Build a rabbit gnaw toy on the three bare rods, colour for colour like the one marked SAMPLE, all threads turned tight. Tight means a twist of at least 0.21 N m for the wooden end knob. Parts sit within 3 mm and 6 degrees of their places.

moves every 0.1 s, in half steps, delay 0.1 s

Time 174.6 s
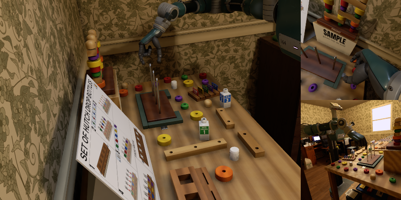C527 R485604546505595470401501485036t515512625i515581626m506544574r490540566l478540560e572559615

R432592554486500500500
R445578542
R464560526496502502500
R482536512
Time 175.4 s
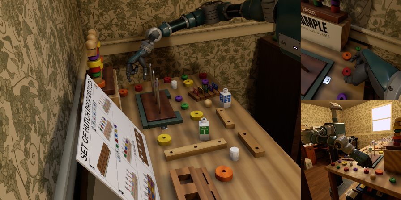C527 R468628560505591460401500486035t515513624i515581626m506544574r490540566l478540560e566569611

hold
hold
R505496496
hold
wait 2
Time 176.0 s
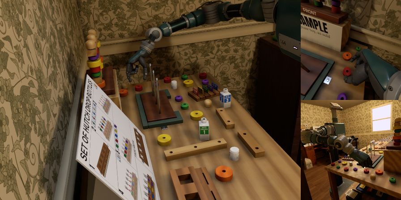C527 R469627560505591460401499486035t515513624i515581626m506544574r490540566l478540560e567569611

R502520497t500505501i500496500
R503540495i500495500
R503550495t500505500i500495500
R502542497t500504500i500495500
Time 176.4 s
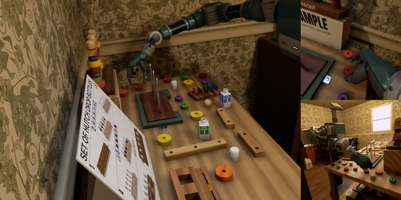C527 R469633559505591460401500486029t515517625i515577626m506544574r490540566l478540560e566570610

R502528497t500504500i500494500
R502514497t500504500i500494500
Rt500504500i500494500
R503500500t500505500i500494500
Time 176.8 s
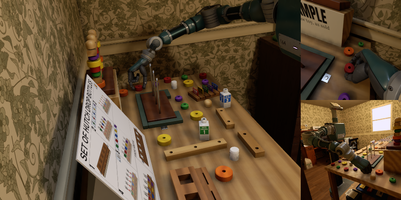C527 R469638559505591460401499486021t516522625i515570626m506544574r490540566l478540560e565573609

R504500498t500501500i500498500
Rt500505499i501494499m500500499r500500499l501500499
Rt500509498i501490497m500500497r500500497l501500497
Rt500512497i501488496
Ri501489497m500500497r500500497l500500497
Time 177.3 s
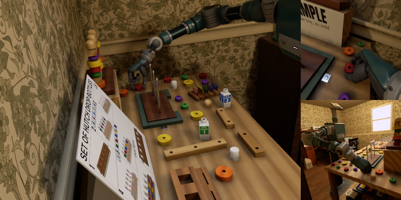C527 R469638559505591460401499486019t516523625i516569626m506544573r490540565l479540559e566573609

Rt500513497i501488497m500500497r500500497l500500498
R503498500m500500497r500500497l500500498
Rt501512498m500500497r500500497l501501498
R503500500
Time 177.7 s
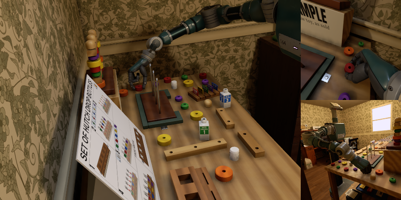C527 R469638559505591460401499486018t515523624i515569625m506544569r490540561l479540555e566573609

Rm500500497r500501497l500501498
hold
Rm500500497l500500498
R504492498
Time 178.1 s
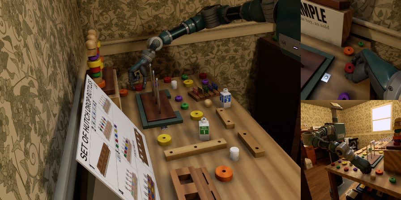C527 R469638559505591460401499486018t516523624i515569625m506544565r490541558l479541553e566573609

R504480498m500501498r499501499l500501498e499488502
R506460495
R509438487
R519422477r500502499
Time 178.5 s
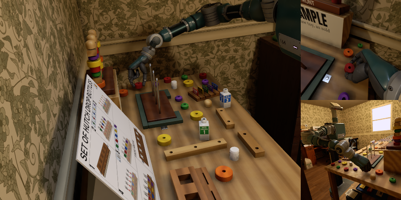C527 R469632558505591460401499486019t515523624i515568625m506545563r490542557l478542551e567570610

R528406464
R538396446
R549390432
R555392426e509466509
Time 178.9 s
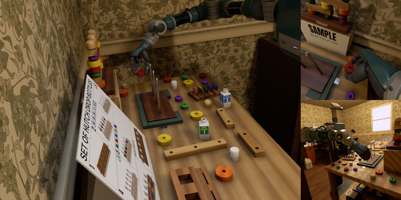C527 R475615551505591460401499486019t515523624i515568625m506545563r490543556l478542550e569565613

R555398431e502466504
R545414444
R534440460
R522462476
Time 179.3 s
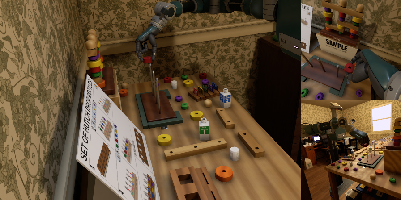C527 R484596538505592460401499486019t516523624i515568625m506545563r490543556l478542550e570558614

hold
Rt500513497
hold
hold
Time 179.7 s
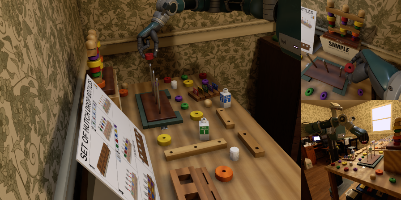C527 R486592536505591460401499486019t515523624i515568625m506545563r490543556l478542550e570557614

R504500481
R505502462
R504506456
R504506466
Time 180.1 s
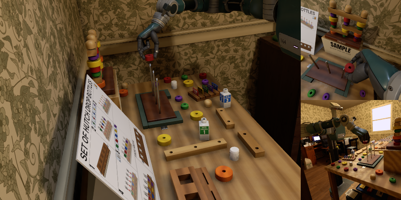C527 R486593532505591460401499486019t515523624i515569625m506545563r490543556l478542550e568558613

R504508481
R503510492
R504516498
R503524500
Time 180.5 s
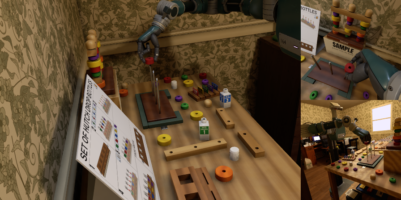C527 R486595529505591460401499486019t515523624i515569625m506545563r490543556l478542550e566558611

R501546498
R501568498
R501582498e500520497
R501584498e498522496
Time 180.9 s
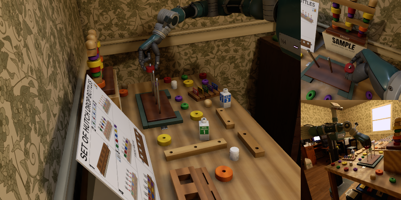C527 R486606529506591460401500486019t515523624i515569625m506545563r490543556l478542550e566561611

R501582498e496522495
R501584498500500500500
R501580498
R503580500
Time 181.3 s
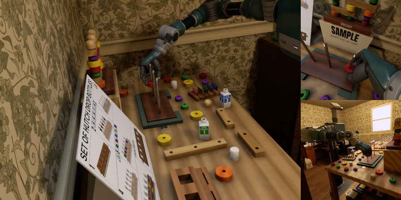C527 R486623528506591460401500486019t515523624i515568625m506545563r490543556l478542550e565566610

R503556500
R503530500
hold
R501502498
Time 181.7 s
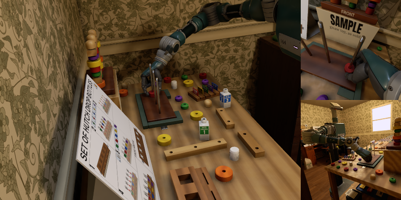C527 R486633529506591459401500485019t515523624i515568625m506545563r490543556l478542550e565570609

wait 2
Rt500509498i502491498
R501504498t500503500i501497500
R503502500t500499500i500501500
R504498501
R506486509500504500500t499498500i499502500
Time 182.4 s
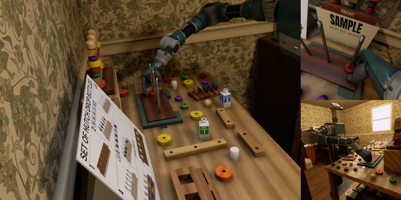C527 R486633529506591459401500486021t516522624i515570625m506545563r490543556l478542550e565570609

R512472521500508500500t499497500i500502500
R542454528500520500500t500494500i500506500m500500502r500499501l500499501
R572448522500532500500t500494500i500508500m500499505r500499502l501497503
R595452494501542498500m500500506r500498506l500499504
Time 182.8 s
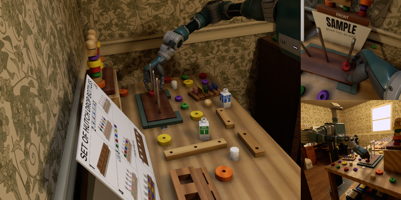C527 R491627533502591459400500495027t515517624i515574625m506545564r490543556l478541551e569568613

R598462460501550498500m500500506r500499504l500499503
R590480419500558500500m500500506r500499507l500499505e449522461
R577496396500562500500r500499505l501499504e403544418
R566514387500556500500m500499503r500499503l501500504e386562384
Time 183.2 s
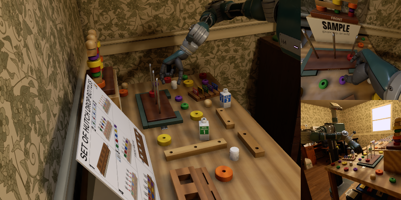C527 R510620521485591462407500537032t515514624i515579625m506544573r490540565l478539557e565571609

R556530398500546500500r500500501e401566374
R542538427502532501500r500500501
R529536457503518500500
R516522482501508498500
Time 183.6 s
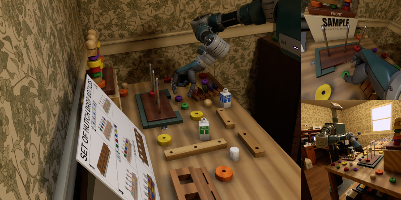C527 R517626506476591467418499557032t515514624i515579625m506543574r490540566l479539559e551581592

hold
hold
hold
hold
hold
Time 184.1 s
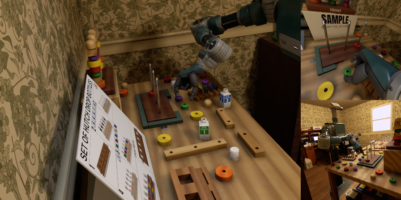C527 R518628505476591467419500559032t515514624i515579625m506543574r490540566l479539559e550584588

R500500497
hold
hold
hold
R504520498t500503500i501497500
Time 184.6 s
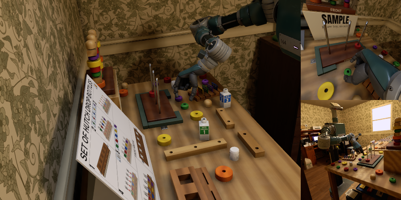C527 R518628505476591467419500559032t515514624i515579625m506543574r490540566l479539559e550584588

R506540499t500505500i501495500
R506548499t500505500i500495500
R504538498t500505500i500495500
R504526498t500504500i500495500
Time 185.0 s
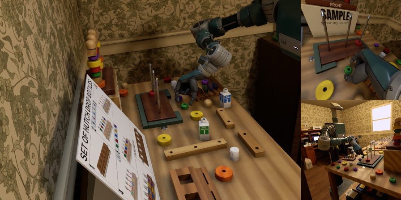C527 R518634505476592467419500559026t515518625i515574625m506543574r490540566l479539559e551587588

R503514500t500504500i500495500
Rt500504500i500495500
Rt500504500i500495500
R501500498t500505500i500495500
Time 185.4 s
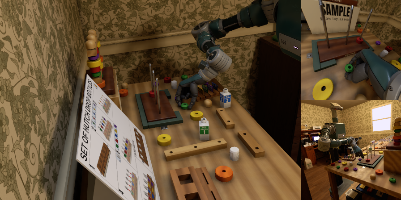C527 R519638505476591467419500559019t516523625i515569625m506543574r490540566l479539559e552589588

Rt500503499i500498499
Rt500507498i501494498m500500498r500500498l500500499
Rt500511497i501490497m500500497r500500497l500500497
R502498497i501489497m500500497r500500497l501500497
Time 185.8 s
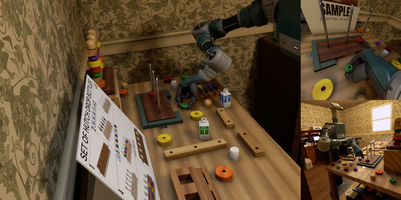C527 R518638505476591467419500559016t516524624i516567625m506543573r490540565l479539559e552589588

R503486500t500511498m500500497r500500497
R501472498m500500497r500500497l501501498e495484504
R496450502m500500497r500500497l500500498e491470506
R489434505t501511498m500500497r500500497l500500498e491464509
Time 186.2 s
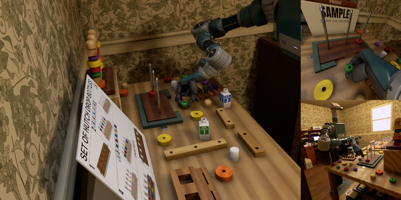C527 R518635505476591467419500559015t515525624i515567625m506543569r490540561l479540555e551587588

R476414513m500500497r500500497l500500498e493452517
R463402518
R446392528m500500497r500501498l500501498
R433388531
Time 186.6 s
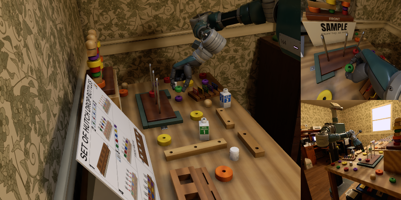C527 R512617508476591467419500559015t515525624i515567625m507543566r490540558l479540553e550578590

R430390529e502442521
R436400521m500501499r499501499l500501499e497446510
R449426510
R463452503
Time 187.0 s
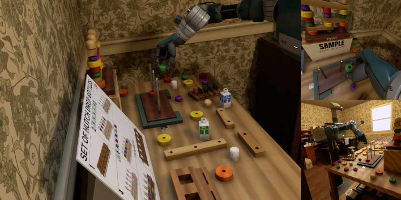C527 R498596514476592468419500559015t515525624i515567625m507544563r490541557l478541551e549567594

R481478499t502510498m500501499r500502499
R496490499
hold
hold
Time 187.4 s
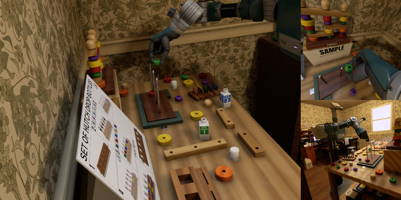C527 R494592515476592468419500559016t516525624i515567625m507545562r490543556l478542551e548564593

R492504484
R483506473
R479508468t500509498i501491498
R483508476t500505499i501495499m500500501
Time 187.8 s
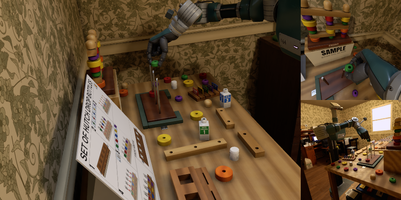C527 R491593511476592468419500559016t516525624i515567625m507545562r490543556l478542551e546565589

R493508485t500504499i501496499m500499502r500499501l500500501
R501510496m500499503r500499502l501499502
R503516500r500499502
R503524500m500500502r500500502
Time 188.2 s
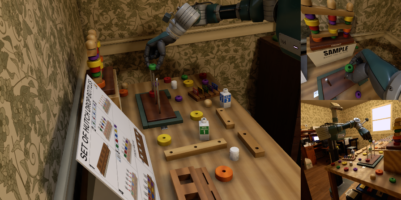C527 R490595509476592468419500559017t515524624i515567625m507544565r490542558l478541552e545566588

R502546497e505514506
R501568498
R501582498
R501582498
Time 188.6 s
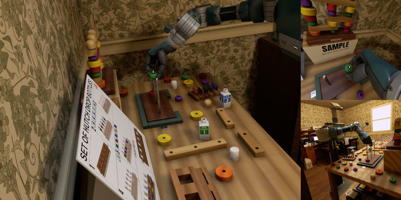C527 R490608509476592468419500559017t515524624i515567625m507544566r490542559l479541553e546571589

R501582498
R501582498
R503582500e508530499
R503578500
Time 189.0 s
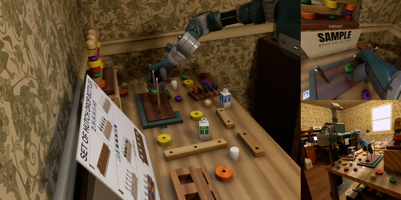C527 R490623509476592467419500559017t515524624i515567625m507544566r490542559l479541553e548577589

R501554498
R504532498
R501508498t500506499l500500501
hold
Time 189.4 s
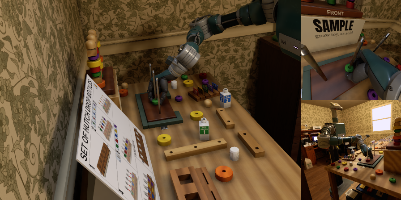C527 R490633509476591467419500559017t515524624i515567625m507544566r490542559l479541553e549582588

R501500498i500495499
hold
Rt500504499i500496499
R501502498t500501500i500499500
